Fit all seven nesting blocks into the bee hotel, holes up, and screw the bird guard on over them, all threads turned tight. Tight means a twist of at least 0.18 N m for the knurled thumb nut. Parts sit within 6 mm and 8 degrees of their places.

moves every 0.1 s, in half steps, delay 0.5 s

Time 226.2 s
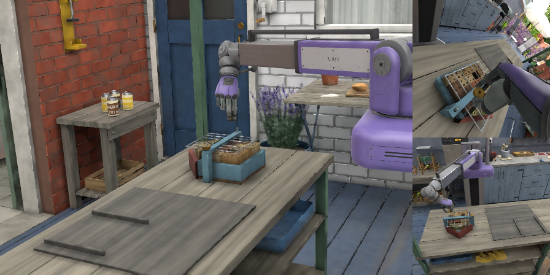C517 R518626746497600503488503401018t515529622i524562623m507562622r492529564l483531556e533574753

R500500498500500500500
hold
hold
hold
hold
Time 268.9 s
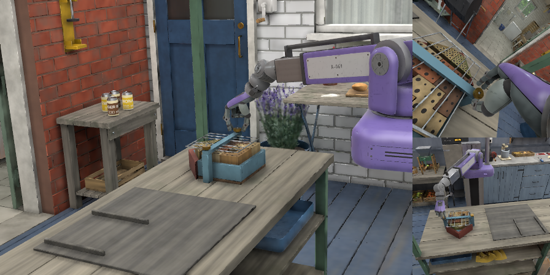C517 R520639751500600501408500539033t515523622i524571623m506572623r492531578l482532570e559585723

Rt500505500i500494500m500495500
Rt500504500i500494499m500495500
Rt500499500i500494499m500495500
Rm500495500
Rt500504499i499500500m500499499
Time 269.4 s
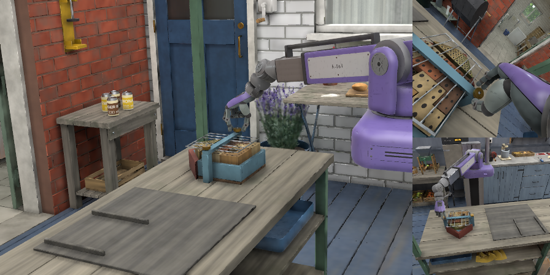C517 R520639751500600500407500537026t515526622i524567623m506569623r492531578l482532570e559585723

Rt501510498i499498500m500497498r500500497l501500498
Rt501515496i499495499m499494497r500499496l502499496
Ri499494499r500499496
R502500500500508500500t501514496i499493498m500492497r500499496l502499496
R500498500500522500500r500499496l501499496
R500498500500544500500r500499496l501499496
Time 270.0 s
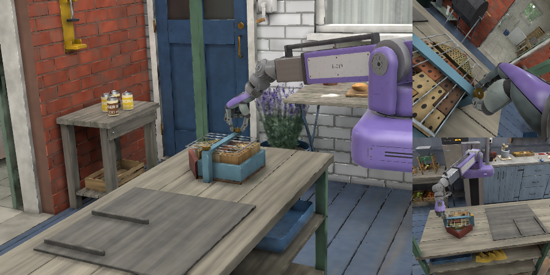C517 R519639751500600500407500537021t515527622i524563623m507564623r492531578l482532570e559585723

R500500500500566500500r500499496l501499496
R502500500500586500500t502512496i499495499m499493498r500499496
R502498498502600500500t502513496i498494499r500499496l500500498
R500498498502608500500r500499496
R500500500502614500500i498492498m500492497r500500496l500501499
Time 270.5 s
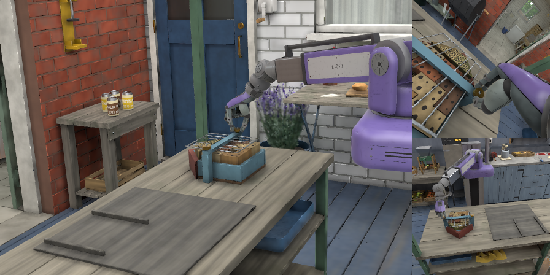C517 R520639751500600500411500545018t514529622i524562622m507564623r492530572l483530563e558585720

R502500500500618498500t503512496l501501499
R502500500500620498500
R502498500500614498500r499500497l500501499
R502498500500598498500
R502498498500570498500
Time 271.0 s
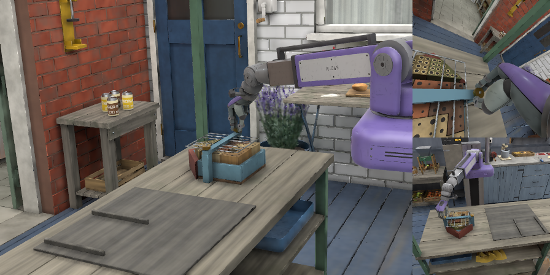C517 R520639751500600500470500595018t514530622i524562623m506564623r492528567l483530559e545585706

R502498498500536498500
R502500498498512498500
Rt503508498i499495499m499494498
Rt503510497
R502498498t503511497i499493499m500493498
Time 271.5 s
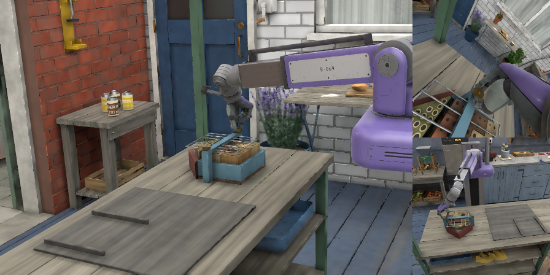C517 R520639752499600501557500582018t514530622i524562623m507564623r492528564l483531556e524585710

Rt503513496i499492498m500492497
Rt501507498i499496499m500496498
Rt500501500i499500500m499500500r500500499
Rt500499500i500501500m500501500r500500501
Ri500501500m500501500r499500500
